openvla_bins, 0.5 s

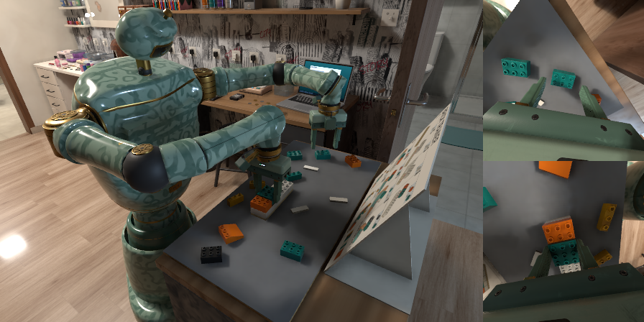R 71 90 793, 5 86 51, -81 -26 52, 47. L 287 -57 1011, 4 85 52, 100 -4 -1, 66. Base. Camera 544, -5 -86 -51

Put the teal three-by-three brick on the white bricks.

129 133 130 128 128 128 85 128 128 128 128 128 128 152 128 128 128
